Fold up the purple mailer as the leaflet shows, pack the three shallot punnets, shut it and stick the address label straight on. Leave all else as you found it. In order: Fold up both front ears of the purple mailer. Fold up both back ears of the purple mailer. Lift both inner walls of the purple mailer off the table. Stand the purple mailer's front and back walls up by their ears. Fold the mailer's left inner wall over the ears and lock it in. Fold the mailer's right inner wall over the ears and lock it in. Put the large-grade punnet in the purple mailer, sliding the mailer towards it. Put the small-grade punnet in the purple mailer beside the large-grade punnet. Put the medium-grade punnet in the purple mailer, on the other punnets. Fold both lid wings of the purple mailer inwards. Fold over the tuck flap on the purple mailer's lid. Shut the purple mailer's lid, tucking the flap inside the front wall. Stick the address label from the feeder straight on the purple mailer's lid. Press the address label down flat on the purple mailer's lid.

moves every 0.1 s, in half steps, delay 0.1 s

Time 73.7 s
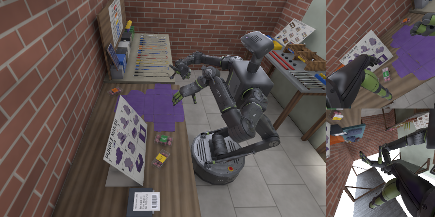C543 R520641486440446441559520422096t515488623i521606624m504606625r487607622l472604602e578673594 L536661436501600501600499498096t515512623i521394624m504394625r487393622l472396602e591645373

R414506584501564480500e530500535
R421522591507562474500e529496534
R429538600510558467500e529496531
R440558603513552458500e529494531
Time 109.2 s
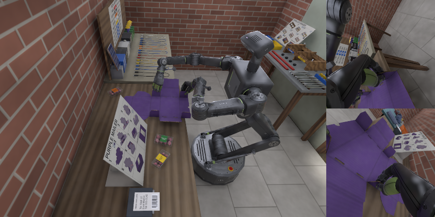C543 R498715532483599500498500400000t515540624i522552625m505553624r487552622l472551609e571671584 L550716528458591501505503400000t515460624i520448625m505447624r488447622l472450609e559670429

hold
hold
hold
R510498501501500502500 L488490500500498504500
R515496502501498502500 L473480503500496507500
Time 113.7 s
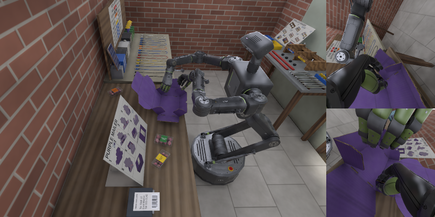C543 R514718533476597500499500400000t515540624i522553625m504552624r487550621l473550609e583674600 L544696518458591501504503400040t515481624i521426625m505426625r488428621l472424610e560656416

R519530504502502503500 L514496396497504488500
R520534506500500504500 L500502393497504488500
R520536506500500504500 L489504393497506488500e551504405
R519538507499500503500 L478514400495508489500e550506418
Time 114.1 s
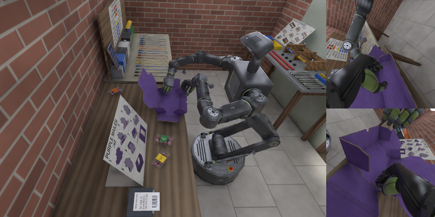C543 R517720534470595500500500400000t516541624i522553625m504552624r487551621l473550609e587675603 L546695495467594501501501400040t515481624i521426625m505426625r488425621l472423610e570657394

R514536507499502503500 L468526406495512489500e546512435
R513538509502502503500t509531483i497479489m500495498r501494497l500498500 L460542412494516487500
R510530508502500503500 L459546424494518487500
R507524507 L474532455496512491500
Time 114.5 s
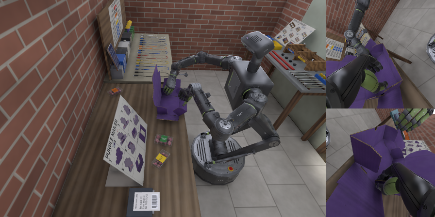C543 R519725534465594501500501400000t518541624i522553626m504552624r487550621l473549609e591677605 L539701474475597501491499400040t515481624i521426625m505426625r488425621l472423610e578662383

Rt507530484r501496498l499500500 L491514487
Rl500502500 L499504498498500501500
hold
L498504501t500495500i500505500m499505500r500506500l500504500
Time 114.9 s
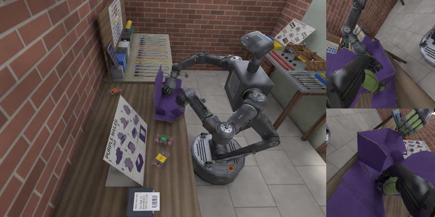C543 R519726535464593500500500400000t519542623i521554626m504552624r488549620l473550609e591678605 L537704471478597501487498401040t515481624i521426625m505426625r488425621l472423610e579663382

Rt505529485l500499500 L487516501500506500500i500510500m499510500r500510500l500510499
L474530500500512500500t500495500i500504500m500504500r500505500
L469534501500514500500t500496500i500505500m500505500r500504500l500505500
L467534500500512500500t500496500
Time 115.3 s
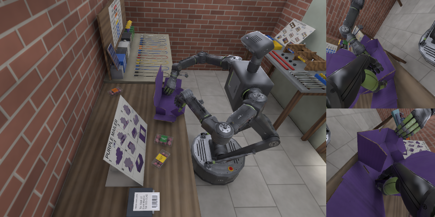C543 R519726535464593500500500400000t518542623i521554626m504552624r488549620l473549609e591678605 L532709471478598502480498402027t515475624i521433625m504432625r488433621l472433609e577666385

L467536500500512500500t500496500
L469534501500512500500t500498500
Rt504529485r501497499l500501500 L484520501500508500500t501491498i500505499m500503499
Lt500497500i500502500m500501500
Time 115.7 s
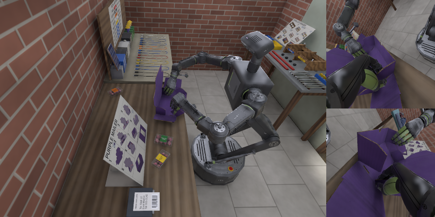C543 R519726535464593500500500400000t518542623i521554626m504552624r488549620l473549609e591678605 L527715471479598504472498404019t515470624i521437625m504436625r488435621l472433609e574669389

L500502500t501492498i500504499m500502499
Lt499503501i500497501m500499501
Lt499499501i500503501m500504501r500505500l500506500
Rt503528485i498477488
Lt500497501i500506500m500505500r500505500l500506500
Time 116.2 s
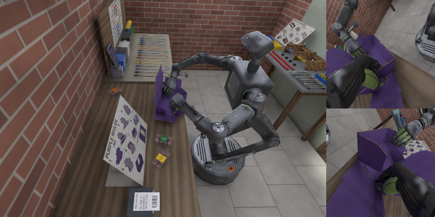C543 R519726535464593500500500400000t518542623i521554626m504552624r488550620l473550609e591678605 L526715471478598504472498404012t515467624i521440626m504439626r488438621l472437610e574669389

Lt500495500i500507499m500506499r500505500l501506500
Lt500495500i500507500m500506500r500505500l501506500
Lt500494500i500506500m500505500r500505500l500506500
Lt500499499i500501499m500505500r500505500l500504500
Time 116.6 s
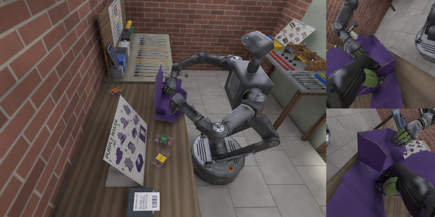C543 R519726535464593500500500400000t518542623i521554626m504552624r488550620l473550609e591678605 L526715471478598504472498404003t515463625i521445627m504445625r488444622l473444610e574669389

Rt502528486m501494497 Lt501487495i500509496m500502498r500508500l500505500
Lt503474489i499515493m501504497
Lt504464481i499519490m501506495
Lt504465482m501505497
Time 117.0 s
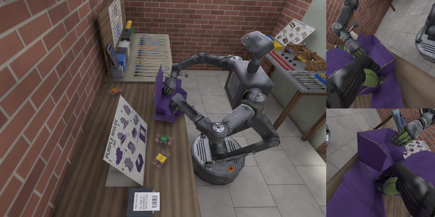C543 R519726535465593500500500400000t517542623i521554626m505552624r488550620l473550609e591678605 L526715471478598504473498404000t516461624i521448626m504450623r488452622l472449610e574669389

Li499522489m500506497r500501500l500502500
L495508508t504468484i500523489m500508497r501505498
L486516519
L480526520498500501500
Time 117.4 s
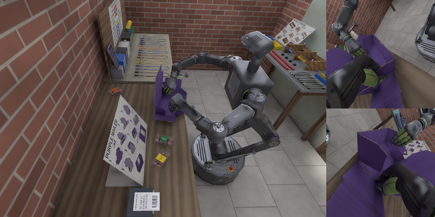C543 R519726535464593501500500400000t517542623i521554626m505552624r488550620l473550609e591678605 L526716472478598504472498404000t515460624i521447626m504449624r488452622l472451610e573670391

L476532515
L477538508i498520491m501509495r501506497
Rt501528486r500497499 L477542505e492510517
L485534503m501512493r500503499
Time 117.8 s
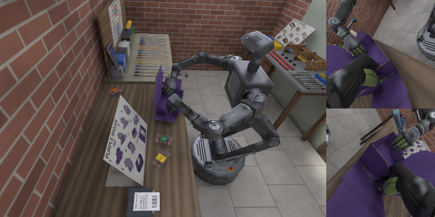C543 R519726535464593501500500400000t517542623i521554626m505552624r488550620l473550609e591678605 L520722475479598504473498404000t515459624i521448626m503447625r488454621l472451610e570672395

L494520502
hold
hold
R495512496501494497500 L507508493501492502500
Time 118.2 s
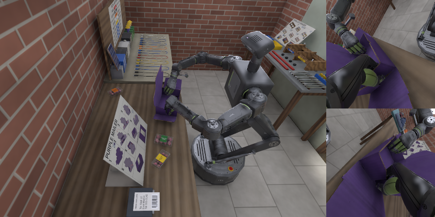C543 R519726535464593501500500400000t517542623i521554626m505552624r488550621l473550609e591678605 L519723475479598504472498404000t515459624i521448626m501447625r487454622l472451610e570673396

R490510488501486497500 L518508484501486502500i498521490m504513492
R485510481499482498500 L526512481500482500500
R485512481499482498500 L523512480498482501500
R491512487t500528486 L516512488
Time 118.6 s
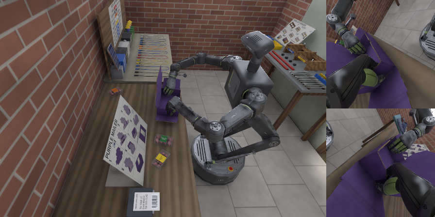C543 R517726532465594496510500400000t517542623i521554626m505552624r488548620l473550609e587679601 L523723472478597502483498401000t515459624i522447626m502448625r487455621l472451610e574672390

R497512495502496499500 L508514495500498500500
Lt502469484r500500499
hold
R500512500501502502500
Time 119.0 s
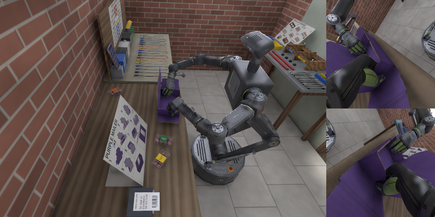C543 R516726530465594495513500401000t517542623i520554626m505551624r488548620l473550609e586679600 L524723471477597502486499401000t516459624i522447626m502448625r487455621l472451610e574672389

R501512502502506511500 L502516496
R504512502503510519500t499527486i499476488m500495498 L501518497i497522489m503513491
R505512504503512524500 L500520500497500499500
R505512504502514525500 L500520500
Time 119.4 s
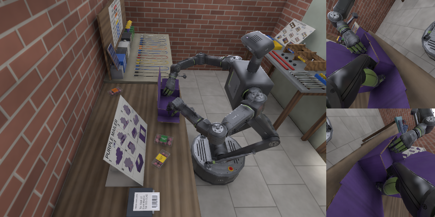C543 R517726531453588499506503400000t517542623i520554626m505552625r488549621l473550609e590679604 L524723472478598502486498401000t516459624i521448626m503448624r487455621l472451610e574672389

R505512504501514528500 L499520498
R505512504503512527500
R505512504503512527500t499527487m500493496r501495498l500499500
R505510504502512525500e522510512
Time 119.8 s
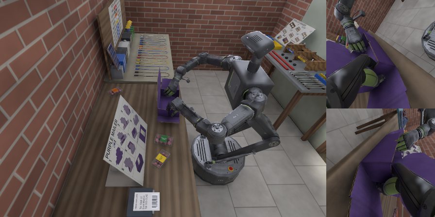C543 R517726531436577505496504400000t515541624i520553625m505553625r487551622l472551609e596681608 L523724472478598501486498401000t516459624i521448626m504448624r487455621l472451610e574672390

R503508505501508516500i499479489r501494497l501498499
hold
hold
Rt501530485i498481490l502498499
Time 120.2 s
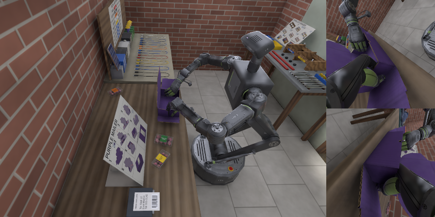C543 R517726531431572507493504400000t515540624i521552625m504552625r487551622l472551609e597682609 L523724472478598501486498401000t516459624i521448626m504448624r487455621l472451610e574672390

Lt501469485r501501500
L501510497
R500508504501502502500 L501504497
R500510504502502506500 L501504497
R500514504500502512500
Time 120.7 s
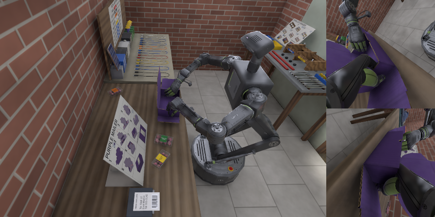C543 R517726531430571508492504400000t515540624i521551625m504552625r487551622l473551609e598682609 L523723472478598501486498401000t516460624i521448626m504448624r488455621l472451610e574672390

R500516504501500513500
R502518506502500511500
R502520506501500509500 Lm501514491
hold
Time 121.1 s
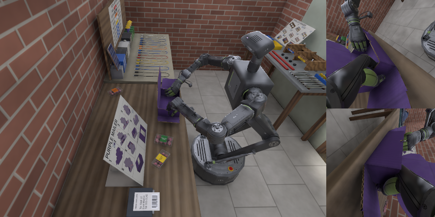C543 R517726531427568508492503400000t515540624i521551625m504552625r487551622l473551609e599683609 L523723472478598501486498401000t516460624i521448626m505448624r488455621l472451610e574672390

hold
Rt505533482i498484492r501495498l500499500 Lt500476490i498517493m500511494
Lt500492497i499506498m499504498r500500499
Lt500501500i499499500m499499500r500499500l500499500
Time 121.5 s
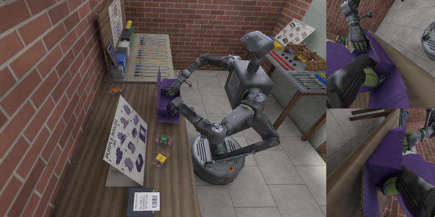C543 R517726531427568508492503400000t517540624i524552625m504552624r487551622l473551609e599683609 L523723471478598501486498401000t516461624i522447626m506448624r488455621l472451610e574672390

Lt499503500i499496500m499497500r500496500l500496500
Lt499505500i500494500m500495500l499495500
Lt499507500i500491499m499492500r499482503l500488500
Lt499508500i499494499m499491501r499484501
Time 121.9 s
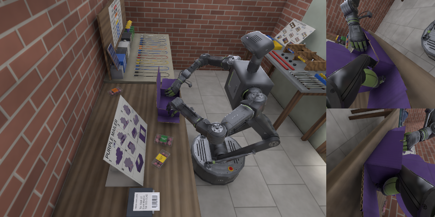C543 R517726531426567508492503400000t517540624i524551625m504552624r487551622l472551609e599683609 L523724471478598501486498401009t515464624i521439626m505441624r487444622l472442610e574672390

Lt499508500i499498499m499496500r500486500
Lt499507501m500500501r500497499l500496500
L500498500t500506501m500502500r500501500
L500490500t500505501
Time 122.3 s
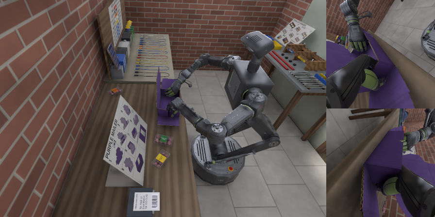C543 R517726531426567508492503400000t517540624i524551625m504552624r487551622l472551609e599683609 L523724471478598501486497401015t514469624i521439625m504439625r487437622l472437610e574672389

L500464500
L500438500t500498500
L500428496503500501500t500496500e498460494
L500428488506498501500e506468487
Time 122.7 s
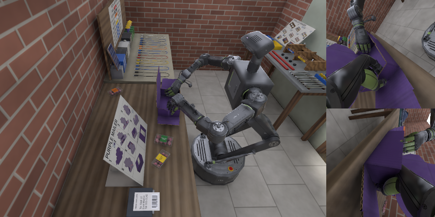C543 R517725531426567508492503400000t517540624i524552625m504552624r487551622l472551609e599683609 L523712471478597502486498401016t515470624i521439625m504439625r487438622l472436610e574667388

L495438474511492502500t500497500e519480474
L495454458517488501500
L493468445524486501500
L492478436530484502500
